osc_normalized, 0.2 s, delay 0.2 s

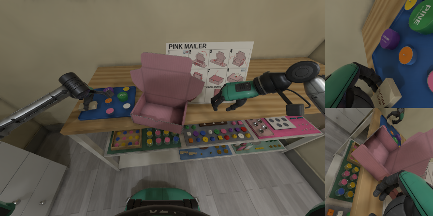R 434 -246 107, 20 -5 -98, 25 97 0, 31, tips 15 24 124, 24 70 126, 7 70 126, -10 40 66, -22 39 60. L 507 371 50, -9 43 -90, -97 -23 -1, 35, tips 15 -20 124, 23 -71 125, 6 -71 125, -10 -40 58, -21 -40 53. Base. Head 0 41. Camera 139 1 441, 66 0 -75, 0 -100 0

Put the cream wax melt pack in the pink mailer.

[0.000, 0.000, 0.000, 0.000, 0.000, 0.000, 0.35, 0.000, 0.000, 0.000, 0.000, 0.000, 0.000, 0.000, 0.000, 0.000, 0.000, 0.000, 0.000, 0.000, 0.000, 0.000, 0.022, -0.188, 0.068, 0.001, -0.001, -0.331, 0.57, 0.000, 0.000, 0.000, 0.000, 0.000, 0.000, 0.000, 0.000, 0.000, -0.007, -0.004, -0.004, 0.000, 0.000, 0.000, 0.000, 0.000, 0.000, 0.000, 0.000]
